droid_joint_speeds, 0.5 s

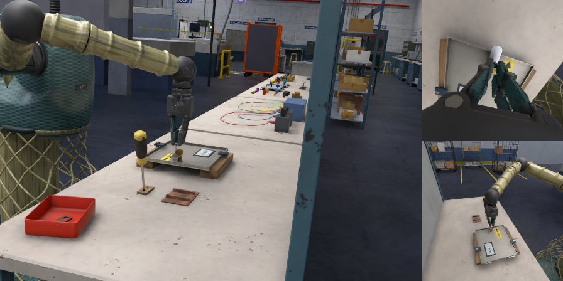R joints 109 36 66 100 -77 -76 -46, 759 -116 116, -1 -1 -100, -96 -26 1, 9. Torso joints 643. Camera 1506 -1291 466, -45 86 -24, 87 48 7

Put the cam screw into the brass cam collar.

[0.00, -0.06, 0.01, 0.01, 0.00, 0.02, 0.12, 1.00, -0.001]
